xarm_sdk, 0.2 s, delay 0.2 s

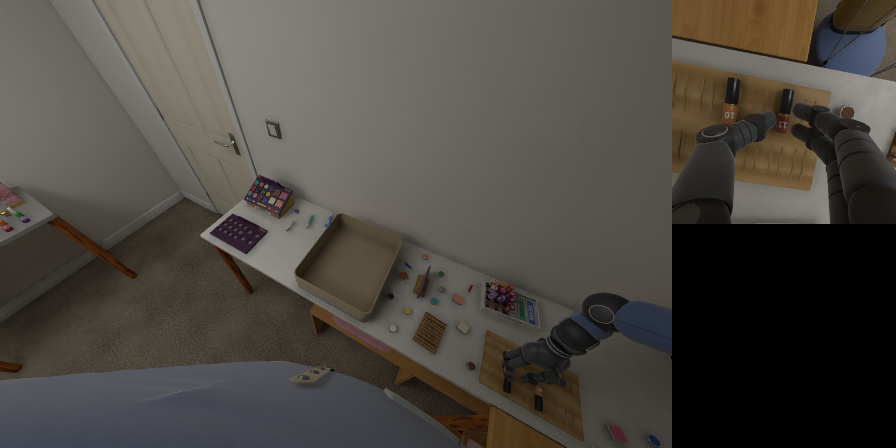R 419 -519 72, -28 5 -96, 8 100 3, 20, tips 0 -22 177, 15 20 178, -15 21 178. Base. Camera 128 15 968, 61 22 -76, 33 -95 -1
arm.set_servo_cartesian([419.0, -519.2, 72.0, 178.0, -16.3, 176.2])
arm.set_gripper_position(111)
arm.move_thumb(0.0, -21.8, 176.7)
arm.move_index(15.2, 20.3, 178.0)
arm.move_middle(-15.2, 20.8, 178.3)
base.move(0.0, 0.0, 0.0)

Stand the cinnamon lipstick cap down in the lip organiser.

arm.set_servo_cartesian([431.4, -523.2, 73.3, 168.5, -36.4, 188.6])
arm.move_thumb(0.0, -22.2, 176.6)
arm.move_index(15.2, 20.6, 177.9)
arm.move_middle(-15.2, 21.6, 178.2)
